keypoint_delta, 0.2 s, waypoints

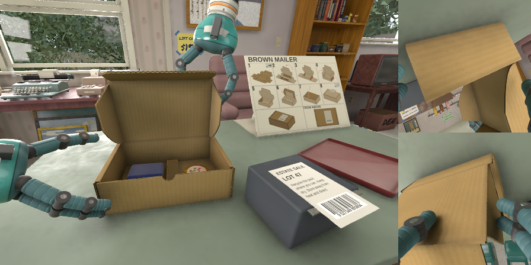R 5 65 376, -26 95 -19, 96 23 -15, 68, tips 0 -42 145, 12 44 147, -12 44 147. L -187 177 253, 68 42 60, -43 -44 79, 126, tips 0 75 146, 12 -74 146, -12 -75 146. Base. Camera 249, 0 39 92, 100 0 0

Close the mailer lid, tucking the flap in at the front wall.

R501503498508499502470496503t500511499i500491500m500490500 L501500498513493492496498504t500490503i500508503m500506503 B500500500
